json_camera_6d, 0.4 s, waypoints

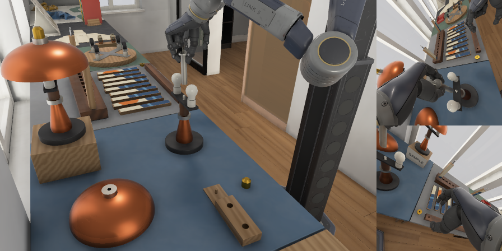R 28 -297 1126, -1 86 50, -97 12 -22, 55, tips 15 12 124, 24 81 125, 6 82 125, -10 40 66, -22 40 59. L -11 -195 860, 0 86 51, 79 31 -52, 10, tips 15 -35 124, 24 -58 125, 6 -60 125, -10 -42 56, -22 -42 51. Base. Camera 1348, 0 -86 -51
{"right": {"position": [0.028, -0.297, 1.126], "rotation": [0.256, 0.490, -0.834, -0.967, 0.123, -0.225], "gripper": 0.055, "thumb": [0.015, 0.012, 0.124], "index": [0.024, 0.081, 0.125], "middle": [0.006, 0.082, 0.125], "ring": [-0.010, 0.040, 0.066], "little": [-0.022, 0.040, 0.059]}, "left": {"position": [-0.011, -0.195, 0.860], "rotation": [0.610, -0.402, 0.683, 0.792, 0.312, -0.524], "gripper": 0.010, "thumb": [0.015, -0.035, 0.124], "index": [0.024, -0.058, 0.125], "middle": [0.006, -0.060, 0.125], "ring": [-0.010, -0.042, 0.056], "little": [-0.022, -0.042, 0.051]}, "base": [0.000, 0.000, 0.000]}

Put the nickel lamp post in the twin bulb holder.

{"right": {"position": [0.028, -0.298, 1.126], "rotation": [0.258, 0.491, -0.832, -0.966, 0.127, -0.225], "gripper": 0.055, "thumb": [0.015, 0.012, 0.124], "index": [0.024, 0.082, 0.125], "middle": [0.006, 0.082, 0.125], "ring": [-0.010, 0.040, 0.066], "little": [-0.021, 0.040, 0.059]}, "left": {"position": [-0.011, -0.175, 0.873], "rotation": [0.577, -0.414, 0.704, 0.817, 0.303, -0.491], "gripper": 0.000, "thumb": [0.017, -0.052, 0.118], "index": [0.022, -0.049, 0.122], "middle": [0.006, -0.052, 0.121], "ring": [-0.010, -0.042, 0.057], "little": [-0.021, -0.041, 0.052]}, "base": [0.000, 0.001, 0.001]}
